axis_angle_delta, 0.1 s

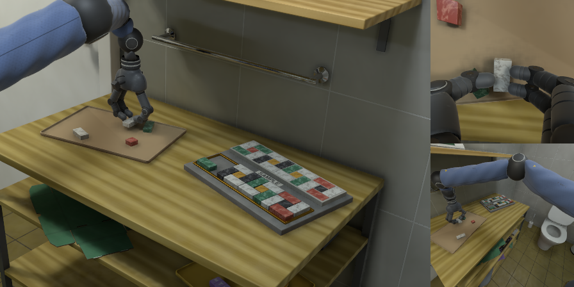R 967 0 31, 0 0 -100, -12 99 0, 20, tips 0 -22 159, 15 20 160, -15 20 160. Base. Camera -149 -1284 793, 69 57 -44, 66 -75 5

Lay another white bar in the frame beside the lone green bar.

position: 0.0 -0.8 1.3; rotation: 0.03 0.09 -1.00 0.3; gripper: 0.5; thumb: 0.0 0.3 -0.2; index: 0.0 -0.3 -0.1; middle: 0.0 -0.3 -0.1
base: 0.0 0.0 0.0
